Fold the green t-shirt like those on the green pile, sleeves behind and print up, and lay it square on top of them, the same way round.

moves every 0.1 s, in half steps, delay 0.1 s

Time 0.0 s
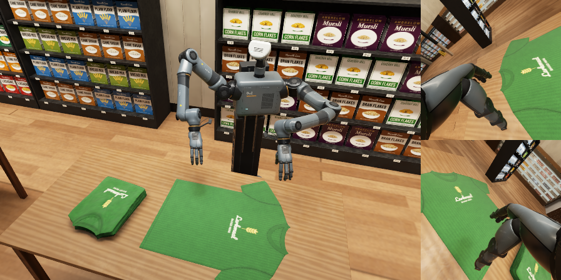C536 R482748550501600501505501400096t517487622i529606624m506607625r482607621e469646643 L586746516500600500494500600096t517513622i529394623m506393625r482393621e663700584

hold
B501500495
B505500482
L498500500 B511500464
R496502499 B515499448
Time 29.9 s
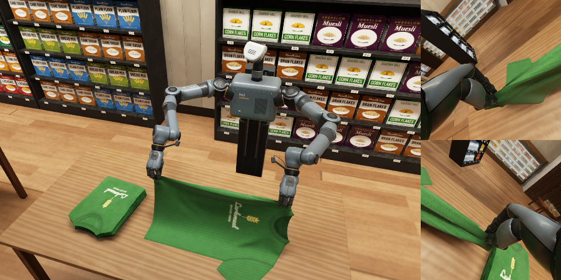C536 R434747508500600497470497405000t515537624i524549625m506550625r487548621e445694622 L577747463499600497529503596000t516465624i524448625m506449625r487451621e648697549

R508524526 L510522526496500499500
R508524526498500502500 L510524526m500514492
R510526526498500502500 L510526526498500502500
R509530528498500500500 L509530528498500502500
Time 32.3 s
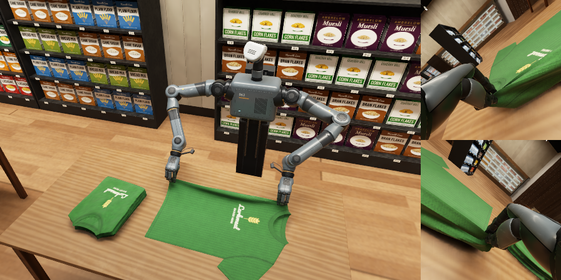C536 R446790546493597476471475408000t515537624i524549625m506550625r487548621e442709659 L589790502493597476529525593000t517465624i524448626m506449626r487451621e672708569

R504514511498500502500 L489514516498504502500e506546523
R504514513496500501500 L485512516498504502500e512596557
R504514513 L499512514498500502500e511634596
R505514515498500502500 L514512513496498501500e489664638
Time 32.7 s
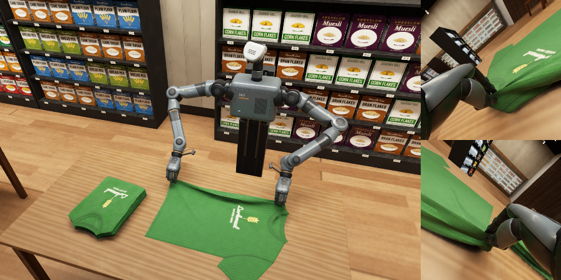C536 R446794549492596474471473408000t515537624i524549625m506550625r487548621e443712662 L587793505491596475530527592000t517465624i524448626m506449626r487451621e674719575

R507516518496500501500 L520516514494498501500e452672662
R509520520 L525522517494496501500e422646661
R508522524496498501500 L521526520494496501500e415602635
R508524526494498501500 L516526523494498501500e428560605
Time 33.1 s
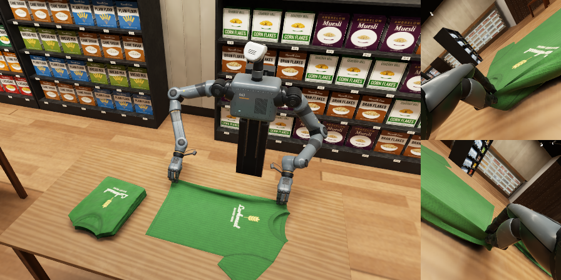C536 R448797553491595471472470409000t515537624i524549625m506550626r487548621e444716665 L591797509491596472528529591000t516465624i524447626m506449626r487451621e666753607

R507524528496500501500 L512522524494500501500e454530575
R508520526496502501500 L508520526494500501500e474514556
R508518526496500501500 L506518525494500501500e484506544
R508518526496500501500 L506516523496500501500e491502539
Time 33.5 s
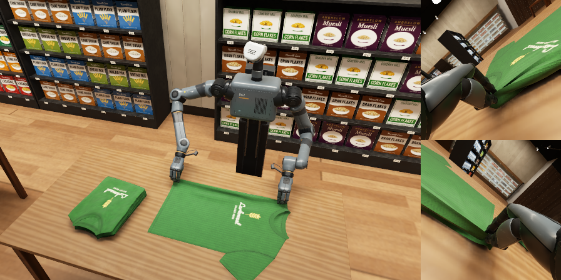C536 R450802558490594468472466410000t515537624i524549625m506550626r487548621e447721671 L594802515490594468528533590000t516465624i524447626m506449626r487451621e654761625

R506516523496500501500 L506516523496500501500
R506514521496500501500e513512521 L506514521496500501500
R507512519e511510518 L507512519496500501500
R505510517498500502500e511510516 L505510515
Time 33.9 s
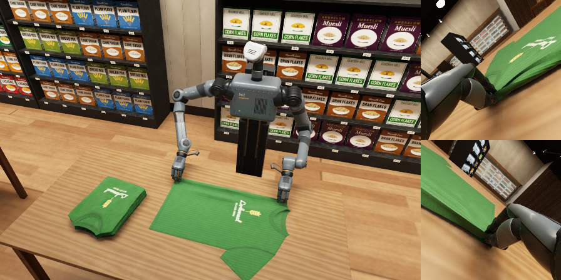C536 R451805563489593465472463411000t515537624i524549625m506550626r487548621e450724677 L595805519489593465527536589000t516465624i524447626m506449626r487451621e654761632

hold
L502502502
R500502500
L500500500
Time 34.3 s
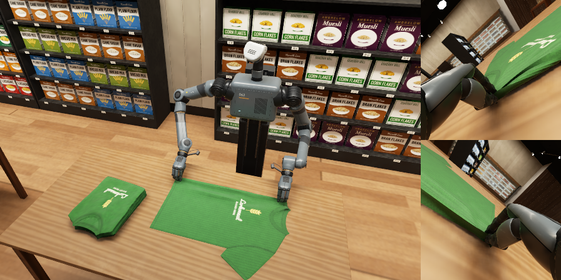C536 R451806565489593464472462412000t515537624i524549625m506550625r487548621e452726679 L595806521489593464527537589000t516465624i524447626m506449626r487451621e654760634

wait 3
Rt507538480i498478488m500488493r500501501 Lt506461480i498525488m500513493r500500501
Rt504520491i500495497m500502497r499511502 L500498500t503478491i499509496m500499498r499490502
R500498498t502489500i502520502m500518500r498528502 L502498500t501508499i502484500m500481500r498473501
Rt501471501i503532501m500529501r497531501 Lt500527500i503469499m500470500r497469500
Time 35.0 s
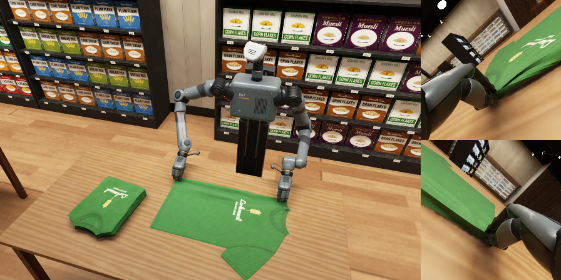C536 R452806565489593464472462412000t515537623i524550625m506552625r487550622e452726679 L595806521489593465527537589001t517464624i524447626m506447626r487449622e654760634

Rt501466501i503529500m500531500r498521499 Lt500533500i503470498m500475498r498479499
Rt500477500i502521498m500519499r499510498 Lt500523500m500484498r499490498
Rt500484499i501508499r499507498 Li501493499m500493498r499494498
R501506504t500487499 L498502500t500506500i500499500m500497500
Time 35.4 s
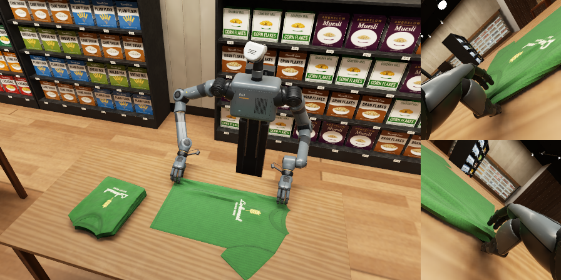C536 R451805565488593464472462412050t517516624i527582625m506584625r484580622e452725678 L596806521489593464527537589054t517488624i527416624m506418624r484420622e654760634

Rt500487499 Lt500506500
Rt500487499r500501500
Rt500487499 L500504502t500505500
R501506504t500487500 L500502502t500505500
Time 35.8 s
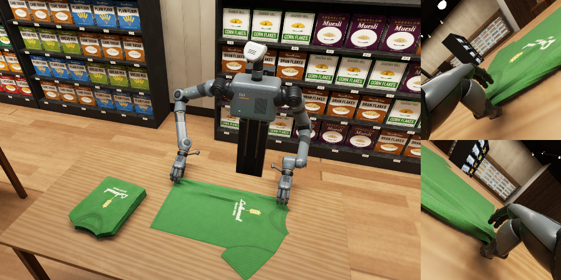C536 R451805565489593464472462412057t517512623i527585625m506585625r484585621e451725679 L595805521489593464527537589059t517490623i527415624m506415624r484415621e654760634

R501504504 L499500504
R501502506502500498500t499488500 L501498504502500500500t500505500
R503502507504500499500 L501498504504500499500
R503500507504500499500 L499496504
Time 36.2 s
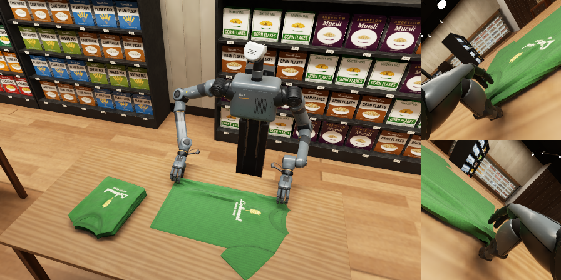C536 R451805565489593465472463411062t517506623i527585625m506585625r484585621e451724679 L596805521489593465527537589062t517493624i527415624m506415624r484415621e654760634

R503498505504500499500t499494500 L499492504504500499500t499501500
R501494504507500497500t499498500 L501490504507500497500t500497500
R501488504507500497500t500502500 L501488504509500497500t500496500e510496490
R504484503509500497500t500508501 L503486505509500497500e519492485
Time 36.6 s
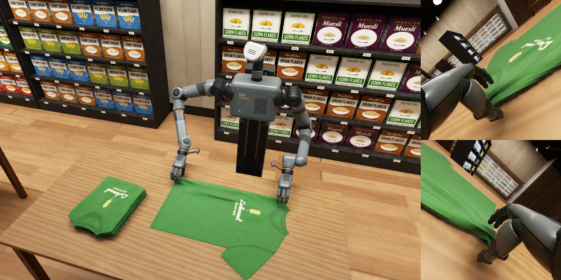C536 R452804567490595469472467410070t516499623i527585625m506585625r484585621e449720677 L596804523491595469528533590064t517495624i527415624m506415624r484415621e655760634

R502480502509500497500t501508501 L503482505509500497500e522490482
R502476502511498496500 L501478504511500496500e521492475
R502472502513500496500 L500470502513500496500e520490469
R500466500513500496500t500502500 L500464500513500496500e526486460
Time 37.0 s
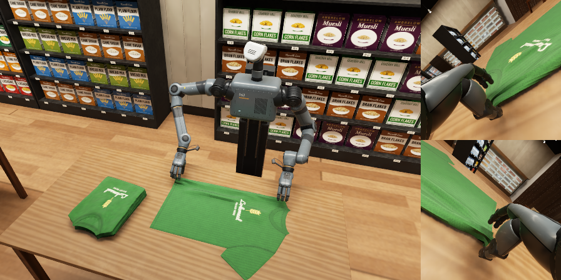C536 R452800567493597475471474408062t517507624i527585625m506585625r484585621e445711674 L596800524493597476529525592061t517492624i527415624m506415624r484415621e659758630

R498460498513500496500 L498460498513500496500e532480449
R497456491513500496500 L497458491513500496500e532478437
R495454483513500496500 L495454485513500496500e528476426
R490454474513500496500 L489454474515500495500e525468409
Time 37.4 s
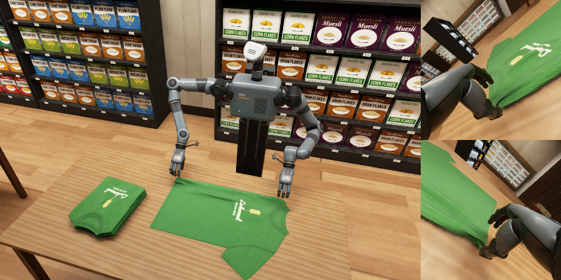C536 R452792567496599485471484406060t517508624i527585625m506585625r484585621e443698669 L596792523495599485529516594060t517492624i527415624m506415624r484415621e665754619

R486452463513500496500 L486454463513502494500e518460398
R484454454511502496500 L484456452511502496500e512454399
R481458448511502498500 L481458446511500498500e504452401
R480466440509500497500 L480464440509500497500e493452405
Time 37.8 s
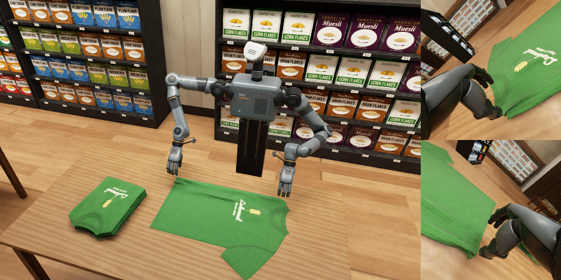C536 R450782560499600494470494405060t517508624i527585625m506585625r484585621e442691663 L594782516499600495530505595060t517492624i527415624m506415624r484415621e670746598

R484476444507500497500 L482476444506500499500e490458423
R492488468504500499500 L492488468504500501500e493476460
hold
hold
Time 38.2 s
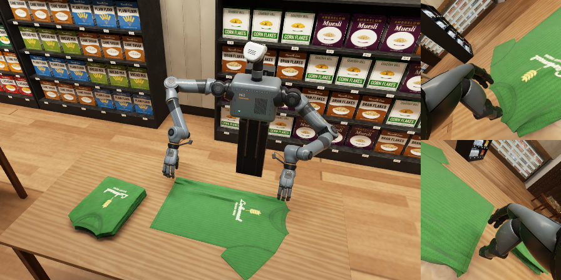C536 R447777549501600500471500404060t517508624i527585625m506585625r484585621e440694656 L590776505500600500529500596060t517492624i527415624m506415624r484415621e668737582

L502498502
hold
R498502498 L496502497
R496502499 L496502497
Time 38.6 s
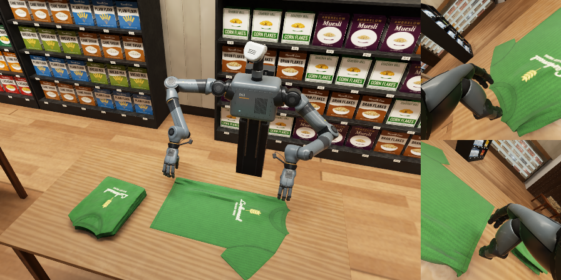C536 R447776549500600500470500404060t517508624i527585625m506585625r484585621e440694656 L591776505500600500530500596060t517492624i527415624m506415624r484415621e669737583

R498502500 L500502498
hold
R500500500
hold
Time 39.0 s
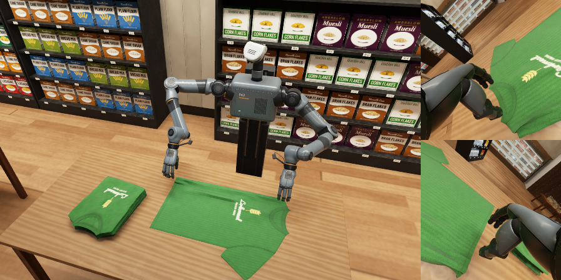C536 R446777549500600500470500404060t517508624i527585625m506585625r484585621e440695656 L590776505500600500530500596060t517492624i527415624m506415624r484415621e668738582

hold
R497500493 L496500491e498490487
R495500481 L491498480e496480475
R491500470 L489500472e489484472
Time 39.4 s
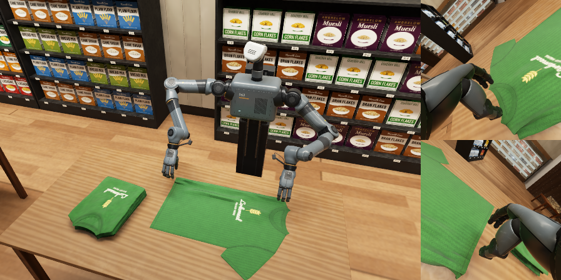C536 R446776548500600499471500404060t517508624i527585625m506585625r484585621e440695656 L590776503500600500530500596060t517492624i527415624m506415624r484415621e668737581

R490502466 L488502467e482498476
R489502461 L486502463
R489504461 L484502463
R489504459 L483504460
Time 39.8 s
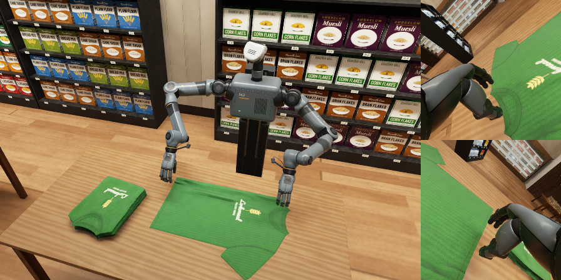C536 R444777540500600500471500404060t517508624i527585625m506585625r484585621e440700650 L587777496500600500530500596060t517492624i527415624m506415624r484415621e665735575

R488506455 L483506456e476486465
R486508455 L483508456e478482466
R486510455 L484508454e470494472
R488510455 L483510458e468496474
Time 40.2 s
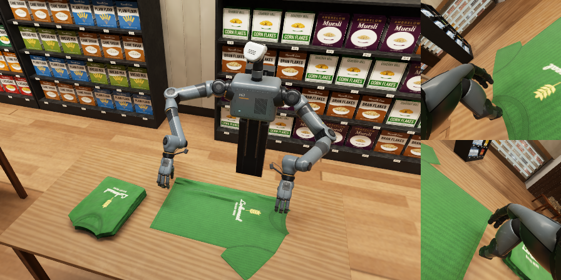C536 R441779530500600500471500404060t517508624i527585625m506585625r484585621e441706642 L583779486500600500530500596060t517492624i527415624m506415624r484415621e659733568

R487510457 L485512459e473486471
R487512459 L485514459e472486473
R487514461 L487514459
R489518461 L488520463
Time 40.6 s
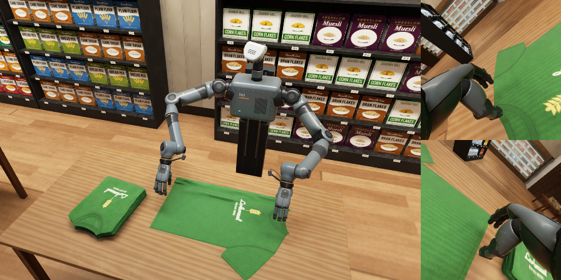C536 R438782521501600500471500404060t517508624i527585625m506585625r484585621e443711633 L580782477500600500530500595060t517492624i527415624m506415624r484415621e652731562

R490526466 L488526465
R490530468 L490530468e471492481
R489534470 L491532470e473490481
R491534472 L491534472
